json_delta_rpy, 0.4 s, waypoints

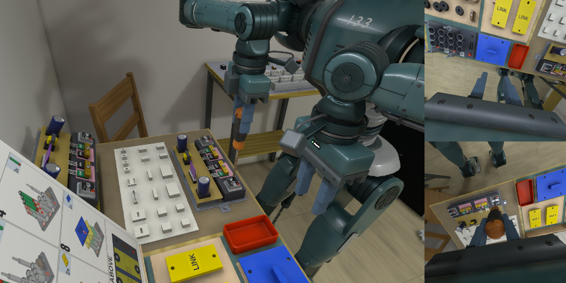R 343 42 222, 1 0 -100, 6 100 0, 32. L 329 275 216, 0 0 -100, 0 -100 0, 34. Base. Camera 609 520 534, -32 -76 -56, -94 35 6

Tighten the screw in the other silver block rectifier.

{"right": {"position": {"x": 0.1, "y": 0.1, "z": 0.2}, "rotation": {"roll": 0.0, "pitch": 0.0, "yaw": 49.3}, "grip": 0.18}, "left": {"position": {"x": -0.2, "y": -0.1, "z": 0.1}}, "base": {"forward": -0.2, "left": -0.1, "turn_left": 0.0}}
